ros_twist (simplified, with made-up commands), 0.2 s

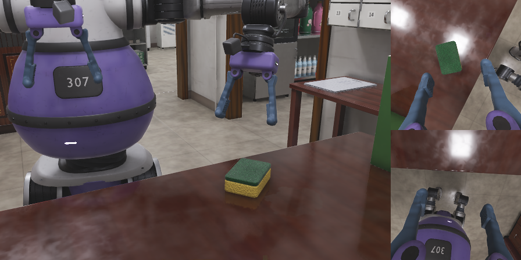R 445 -4 215, 0 0 -100, 0 -100 0, 100. L 480 327 128, 28 -24 -93, -64 -77 1, 89. Camera 1122 69 350, -91 22 -34, 24 97 -1

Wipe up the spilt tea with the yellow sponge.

finished: true
